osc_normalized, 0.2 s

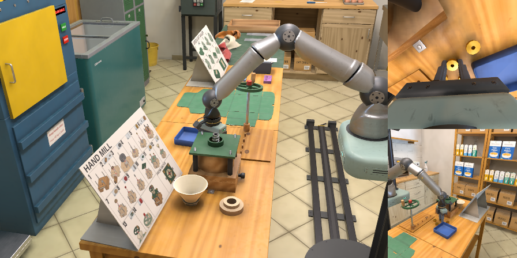R 639 68 19, 0 0 -100, 90 -45 0, 27. Base. Camera 382 1473 851, 20 -87 -46, -98 -22 -2

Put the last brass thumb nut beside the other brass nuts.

[-0.004, -0.002, -0.031, 0.000, 0.000, 0.000, 1.00, 0.000, 0.000, 0.000]
